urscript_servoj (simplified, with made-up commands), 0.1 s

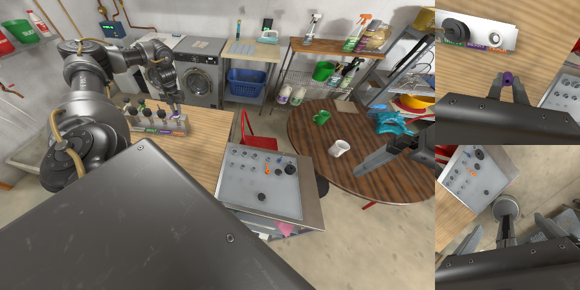R joints 157 15 -125 126 -40 45 -159, 367 -123 1359, 0 0 -100, 0 -100 0, 110. L joints 100 76 -110 85 -80 4 -50, 420 624 1076, 0 -1 -100, 52 -86 1, 22. Torso joints 905. Base. Head 42 53. Camera 105 50 1593, 45 40 -80, 66 -75 0
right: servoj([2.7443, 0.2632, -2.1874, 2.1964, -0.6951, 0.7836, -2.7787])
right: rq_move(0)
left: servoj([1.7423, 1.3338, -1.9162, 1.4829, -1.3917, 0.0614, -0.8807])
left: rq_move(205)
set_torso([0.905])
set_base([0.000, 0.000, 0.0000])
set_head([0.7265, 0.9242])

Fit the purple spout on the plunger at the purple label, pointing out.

right: servoj([2.7489, 0.2639, -2.1872, 2.1921, -0.6970, 0.7915, -2.7821])
left: servoj([1.8810, 1.3420, -2.0422, 1.2641, -1.4279, 0.1147, -0.8664])
left: rq_move(218)
set_torso([0.903])
set_base([0.000, 0.000, 0.0004])
